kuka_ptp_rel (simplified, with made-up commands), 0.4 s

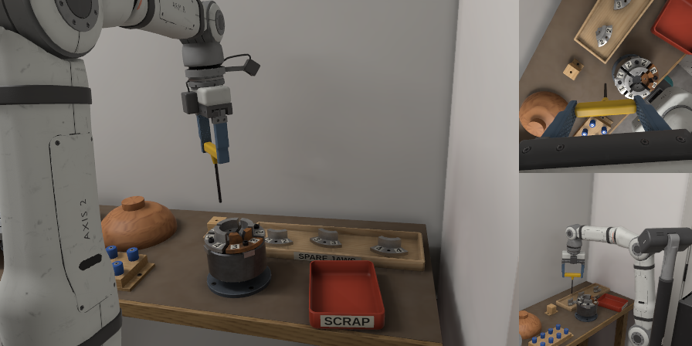R joints -3 3 96 0 81 49, 488 22 228, -1 0 -100, -72 -69 1, 81. Torso joints 396. Camera -198 -310 438, 89 32 -32, 31 -95 -8

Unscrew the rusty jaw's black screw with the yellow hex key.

PTP_REL {A1 3.27, A2 -3.97, A3 4.08, A4 -0.28, A5 -0.44, A6 40.13}
GRIP(71.4)
